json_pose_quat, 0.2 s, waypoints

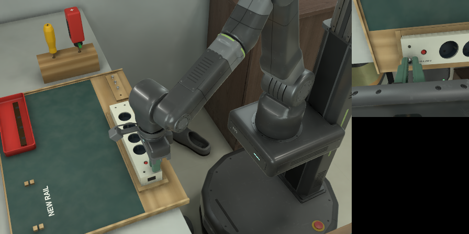R 536 85 71, 0 0 -100, -8 -100 0, 8. Camera 789 701 910, -32 -63 -71, -89 45 0
{"arm": {"position": [0.536, 0.085, 0.071], "rotation": [0.001, -0.999, 0.038, 0.003], "gripper": 0.008}}

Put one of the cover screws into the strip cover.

{"arm": {"position": [0.536, 0.085, 0.070], "gripper": 0.019}}
